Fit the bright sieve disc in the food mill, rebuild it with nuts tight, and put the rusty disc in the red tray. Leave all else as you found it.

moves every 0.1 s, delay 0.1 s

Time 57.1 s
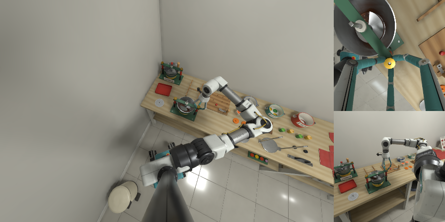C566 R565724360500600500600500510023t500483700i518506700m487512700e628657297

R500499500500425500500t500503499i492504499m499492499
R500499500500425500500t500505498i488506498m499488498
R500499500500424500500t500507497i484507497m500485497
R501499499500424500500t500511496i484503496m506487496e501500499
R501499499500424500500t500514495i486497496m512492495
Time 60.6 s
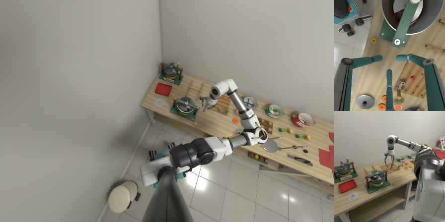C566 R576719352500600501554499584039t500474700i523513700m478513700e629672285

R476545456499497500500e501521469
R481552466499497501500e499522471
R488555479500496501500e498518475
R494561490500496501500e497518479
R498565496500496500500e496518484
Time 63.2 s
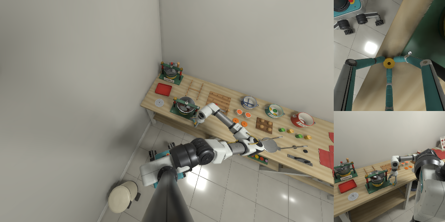C566 R567769336500600501544499590025t500481700i515509702m482510701e628684272

Rt500508498i486492499m510495497
Rt500511497i485492494m515494495
Rt500513496i491496494m519492493
Rt500515495i498500495m523491491
Rt500517495i500503495m525489490
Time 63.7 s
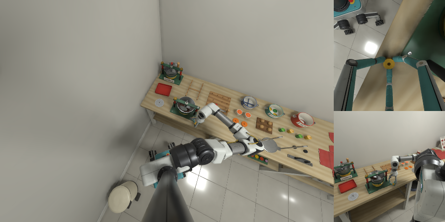C566 R567769335500600500544500590023t500484700i516508702m484511700e628684272

hold
hold
Rt500498500i493498500m499491500
Rt500497501i487496501m498484500
Rt500497501i482495501m498479499
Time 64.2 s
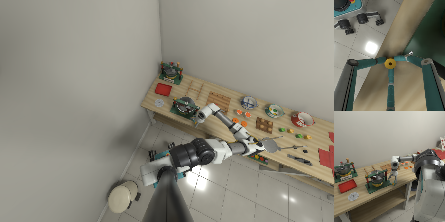C566 R567769335500600500544500590025t500483700i518509700m485512700e628684272

R499497499t500501500i481495498m504480496
R499487498t500507499i485494496m514486495
R499473498t500513497i494494494m525496493
R499451500
R499435500
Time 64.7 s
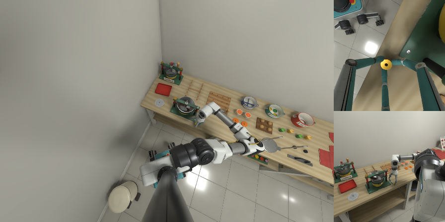C566 R567764335500600501544500590024t500480701i508509700m477501701e628684271

R499426499500502500500t500508497i508498498m516509496
R500428500500508500500t500510496i508497498m521511494
R507442506499524500500t500513495i506497498m524509492
R517459514499540500500t500511496i495498498m518497492e501493507
R533478527499551500500t500507498i482499498m507483496e502491503
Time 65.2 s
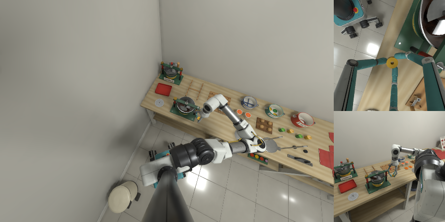C566 R569734338499600500563500578027t500489697i526506699m498523696e629680274

R547492538500555499500t500501501i476500497m498475499e502492501
R557504547500556499500e501496503
R560512551500556499500t500498501m488483502e500497508
R560522550500556499500t500503499m492485501e500495511
R559530548501556499500t500508498m498487500
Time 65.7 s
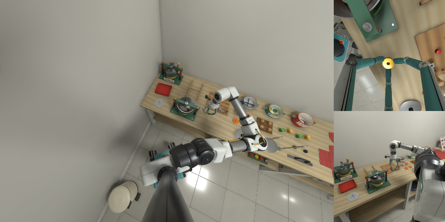C566 R592736357499600499600501506026t500479701i507511698m477502701e630677277

R558536547501556499500t500514496m509495498
R556539546501556499500t500519494m521505496
R550541541501556498500t500522492m529510492e496488528
R541543534501555498500e495487528
R527543522501549498500t500498501m507496497e495492522
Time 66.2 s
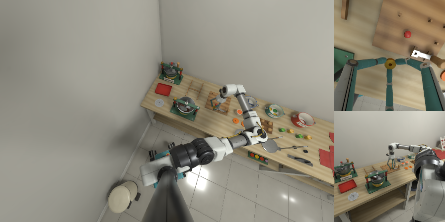C566 R612751374499600499577500436024t500488698i514516701m485515701e628673285

R515540511501540499500t500493503m503484496e495498516
R505532502501526499500t500490504m501475495
R501522499m507478493
R499511498t500506499m512485494
R499504498t500518495m518497496
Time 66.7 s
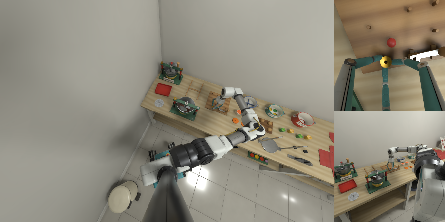C566 R618766379500600499541499409025t500473703i505508698m481497698e626671292

hold
hold
Rt500513496m507510500
Rt500511496i495495498m506507500
Rt500503499i498498499m501500500
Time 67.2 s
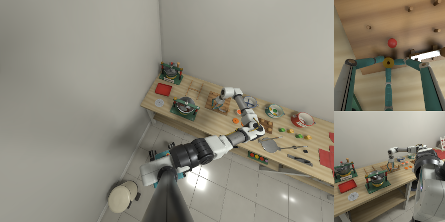C566 R618767379500600499541499409023t500481700i509514699m485509700e627672292

Rt500496501i499498499m499495499
Rt500495501i500498499m498495499
R499497498t500496501i502499500m497496499
R499488498t500497500m497498499
R498477498501502500500t500496500i507502501m495501500
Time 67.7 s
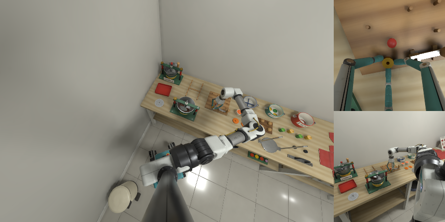C566 R618767379500600499541499409027t500476701i510513699m482506700e626672292

R494463498501511500500t500496499i511502500m495505500
R486454498500522500500t500498499i510501500m496506500
R469449499500532500500t500501499i506499500
R452450501500537500500i503499500m500503500
R439452501500540500500
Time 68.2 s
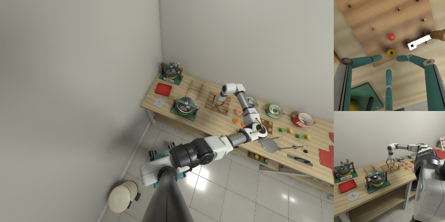C566 R612751379500600500516500401040t500473700i521514699m476512699e627670291

R434454501499541500500i501499500
R432455501499542500500
R432455501499542501500
R432455501500542501500e484437531
R432455501500542501500
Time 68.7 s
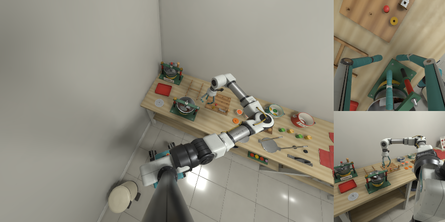C566 R581730380501600500451500413040t500473700i523513699m477513699e624646303

R431455502500542501500
R430456502500542501500
R429460502500542501500
R427467502500542501500e460456531
R424479502500542501500e455462533
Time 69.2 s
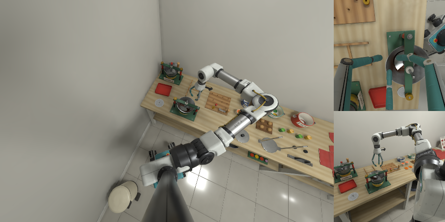C566 R555714381501600499412500452040t500473700i523513699m477513699e613625314

R421491502500542501500e450468535
R422505502501542501500e446473536
R427515502501542501500e445481535
R440519501500541501500
R455518501500539501500
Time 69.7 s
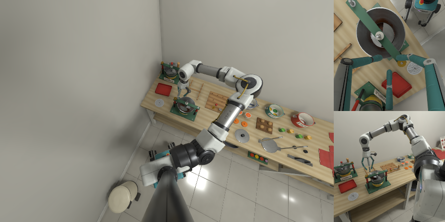C566 R523713382501600500401501512040t500473700i523513699m477513699e590609329

R474511500500528501500
hold
hold
hold
hold
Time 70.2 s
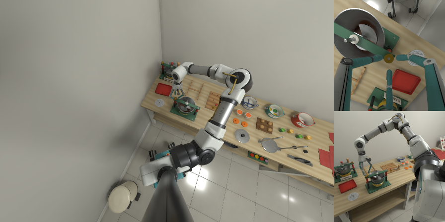C566 R514717383500600499409500541040t500473700i523513699m477513699e579606335

R500508498501502500500
R500517498501503500500
R501521497501504500500
R500518498
R500510498
